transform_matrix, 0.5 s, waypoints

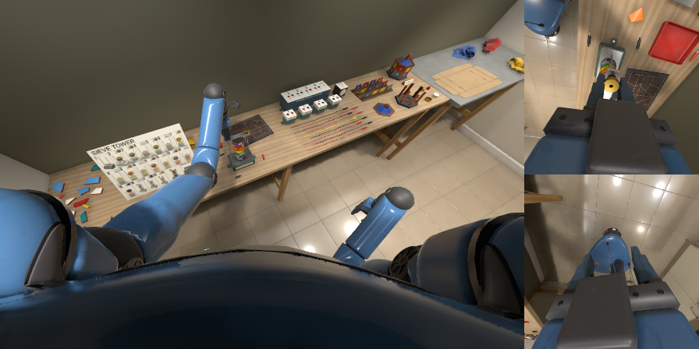R 316 -416 168, 0 0 -100, -65 -76 0, 69. L 659 205 264, 0 0 -100, 85 53 0, 27. Base. Camera 96 3 909, 48 2 -87, 5 -100 0
right matrix: 0.764 -0.645 -0.003 0.316 -0.645 -0.764 -0.001 -0.416 -0.002 0.002 -1.000 0.168; gripper: 0.069
left matrix: -0.525 0.851 0.001 0.659 0.851 0.525 0.002 0.205 0.001 0.002 -1.000 0.264; gripper: 0.027
base: 0.000 0.000 0.000

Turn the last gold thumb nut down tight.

right matrix: 0.764 -0.645 -0.003 0.316 -0.645 -0.764 0.000 -0.416 -0.002 0.002 -1.000 0.168
left matrix: 0.561 0.828 -0.002 0.658 0.828 -0.561 0.001 0.205 0.000 -0.002 -1.000 0.264; gripper: 0.021
